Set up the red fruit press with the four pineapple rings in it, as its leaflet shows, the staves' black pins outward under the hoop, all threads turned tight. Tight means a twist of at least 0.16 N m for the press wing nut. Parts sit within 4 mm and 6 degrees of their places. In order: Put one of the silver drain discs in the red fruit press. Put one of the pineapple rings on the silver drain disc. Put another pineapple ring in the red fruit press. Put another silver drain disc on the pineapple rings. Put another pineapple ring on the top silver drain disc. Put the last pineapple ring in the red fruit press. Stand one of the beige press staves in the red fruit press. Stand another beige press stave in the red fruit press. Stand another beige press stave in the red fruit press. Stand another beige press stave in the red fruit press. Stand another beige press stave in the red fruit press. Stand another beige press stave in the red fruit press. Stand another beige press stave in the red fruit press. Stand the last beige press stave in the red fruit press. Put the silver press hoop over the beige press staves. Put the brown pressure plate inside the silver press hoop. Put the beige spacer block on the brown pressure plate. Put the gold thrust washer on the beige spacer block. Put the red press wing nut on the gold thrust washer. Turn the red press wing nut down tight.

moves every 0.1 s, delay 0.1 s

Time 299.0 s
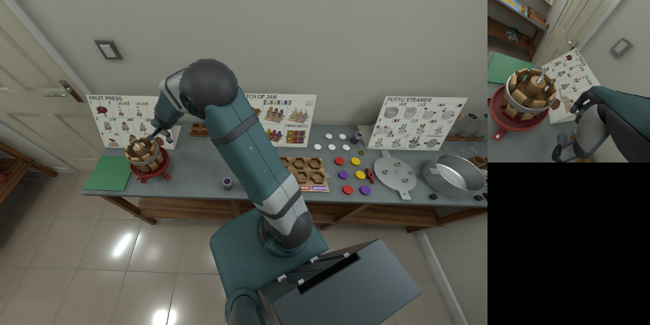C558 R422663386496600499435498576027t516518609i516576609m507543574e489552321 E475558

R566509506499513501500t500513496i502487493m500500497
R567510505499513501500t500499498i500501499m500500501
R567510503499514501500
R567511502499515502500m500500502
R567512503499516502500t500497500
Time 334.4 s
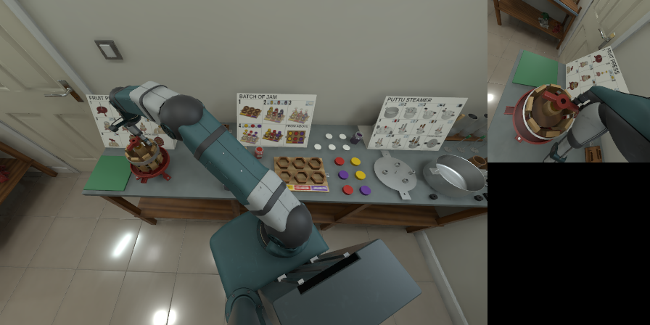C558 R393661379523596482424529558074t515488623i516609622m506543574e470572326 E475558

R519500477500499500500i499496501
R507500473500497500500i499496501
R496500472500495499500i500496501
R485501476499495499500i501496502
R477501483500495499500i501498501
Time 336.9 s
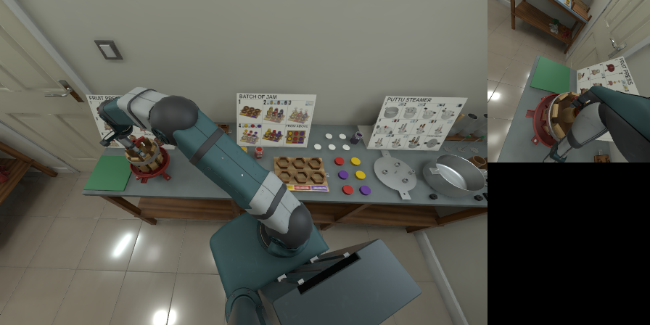C558 R382662368525596484419530551070t515488623i515602625m506543574e465574321 E475558

R490500527500503500500i501503499
R501501529500504501500i500504498
R512500525501504501500
R521500520501504501500
R527499509500504500500i499499500
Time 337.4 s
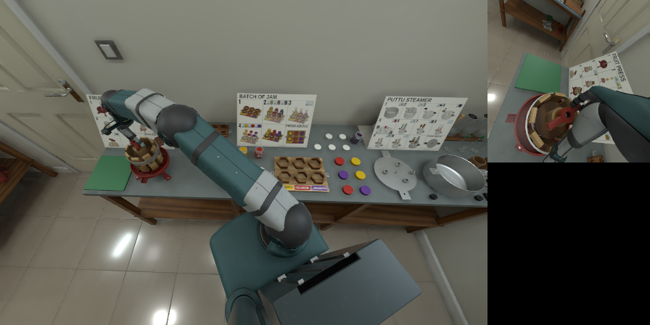C558 R384663381524596483422529556072t515488623i517606623m506543574e465580327 E475558

R530500500500503500500i499496501
R528500489i499494502
R523500481i499492503
R514500484i499492503
R505500493i499493502
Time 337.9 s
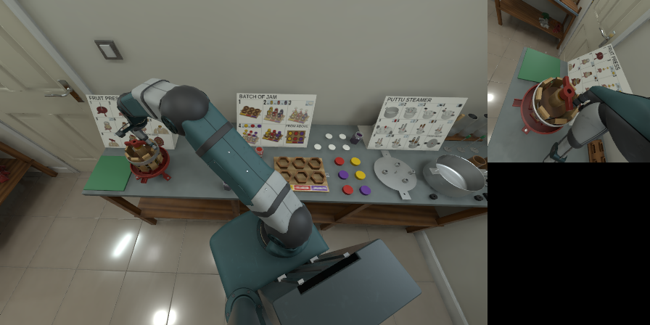C558 R396663376522596483424528558069t515488623i515600625m506543574e472566323 E475558

R500501499500499499500i500497500
Ri500500499
Ri501501500
R500499499i501500501
R499500496i501501500
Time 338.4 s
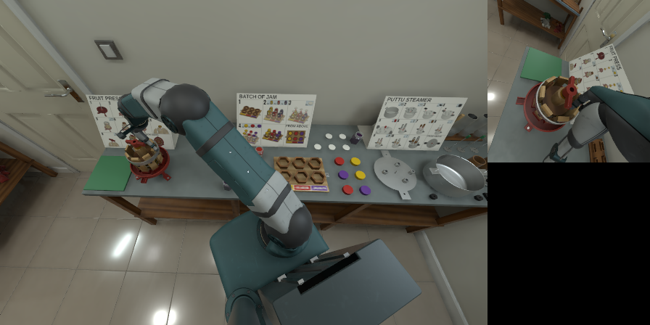C558 R396663375523596483423529557069t515488622i515599626m506543574e473566323 E475558

R498500485500498500500i501504498
R494500476500496500500i501505498
R486500476500495500500i501508497
R478501483500495500500i500508497
R472501494500496499500i500508497
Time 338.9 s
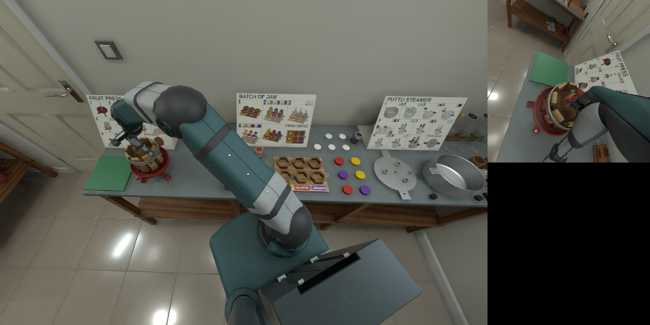C558 R389663366525596484419529551070t515487622i515601625m506543574e470566319 E475558

R471501504i500509497
R474501514500500500500
R481500522500502501500i501508497
R492500527500503501500i501505498
R503500528500504501500i500503498
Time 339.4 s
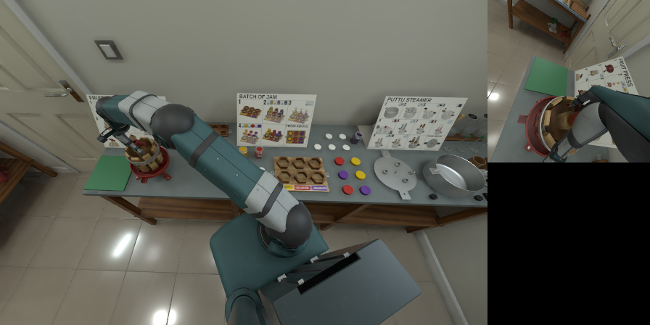C558 R380663374525595484420530553073t515488622i516608623m506543574e463580324 E475558

R513500525500504501500
R521500520500504500500
R524500511500504500500i499503498
R524500503i498503498
R521500496500501500500
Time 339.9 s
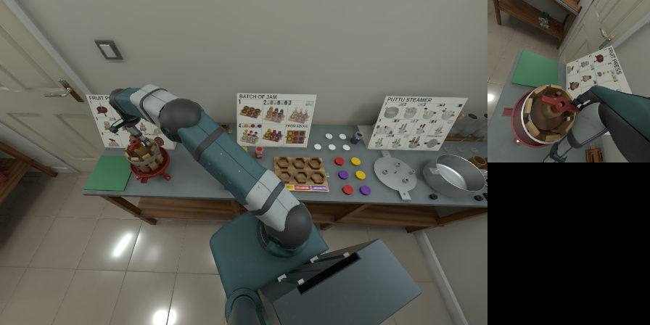C558 R390663382523596482424529558072t515488623i515607623m506543574e468576327 E475558

R517500493500501500500i499502499
R512500493i499502499
R509500494i499500500
R507501494i499498501
R506501495i500495502
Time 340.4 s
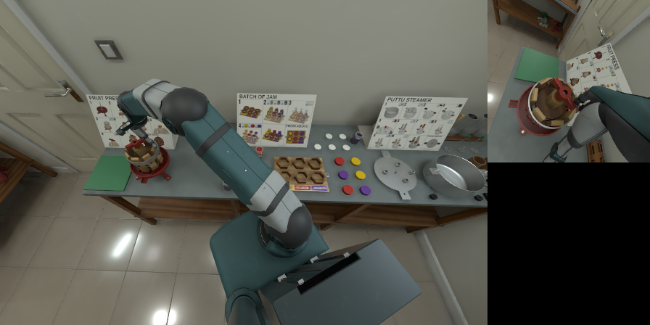C558 R395663379522596483424528559076t515488623i515613621m506543574e472569325 E475558

R504501496i500492503
Ri500490504
Ri500488505
Ri501487505
Ri501486505
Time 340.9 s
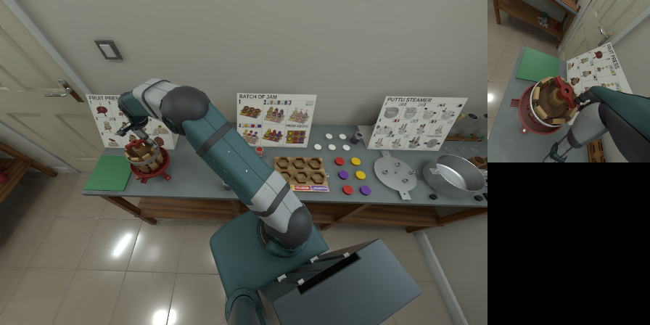C558 R395663378522596482424529559075t515488623i515611621m506543574e472568324 E475558

R503501497i501485505
R503501496i501486505
Ri501486504
R503501497
R503501497i501486504
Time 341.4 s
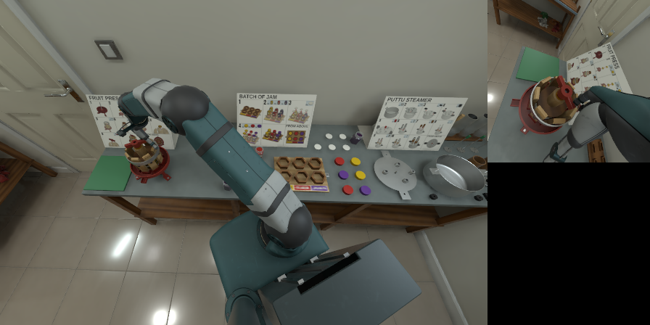C558 R396663378522596482424529559072t515488623i515607623m506543574e472568324 E475558

Ri501487504
Ri501486504
R502500498
R498499503
R495496507i501484504
R495488506i501486503
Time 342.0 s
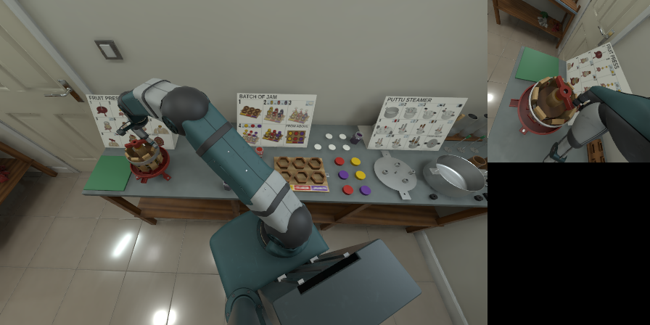C558 R394663380523596482424529559069t515488623i516599625m506543574e471570325 E475558

R496477501i500489502
R496462493499499499500i500492502
R497452486498498498500i500501500
R499451481497497496500i500513497
R501456478497497495500i500515496
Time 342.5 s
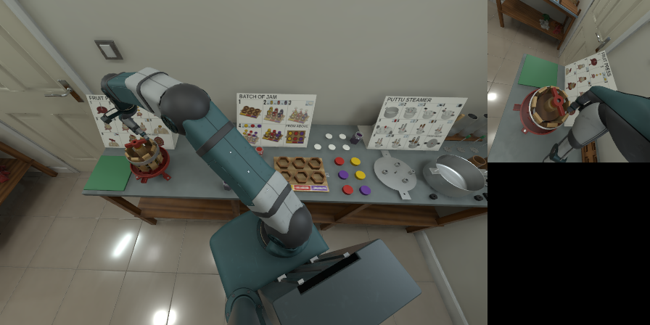C558 R393643376526594480424533556066t516488623i516594627m506543574e473564322 E475558

R501466481497497496500
R501477487
R500489494
Ri500501500
hold
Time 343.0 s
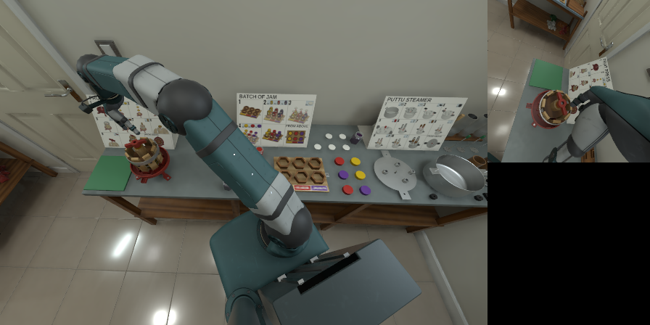C558 R394632370530593479424537553072t515488623i516605624m506543574e475561319 E475558

hold
hold
hold
hold
hold
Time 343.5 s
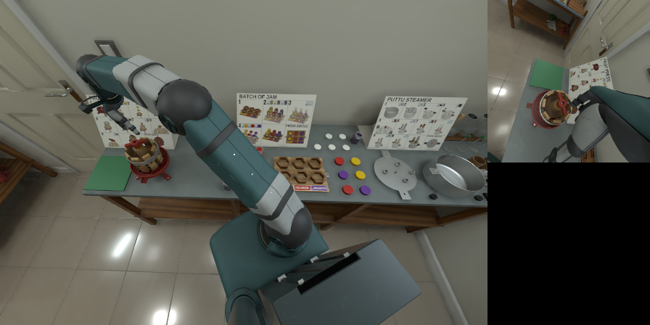C558 R394632370530593479424537553072t515488623i516606624m506543574e474561319 E475558

hold
hold
hold
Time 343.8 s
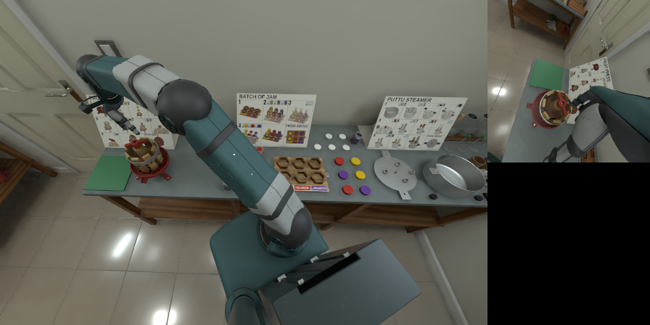C558 R394632370530593479424537553072t515488623i516606624m506543574e474561319 E475558

hold
hold
hold
hold
hold
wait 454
done
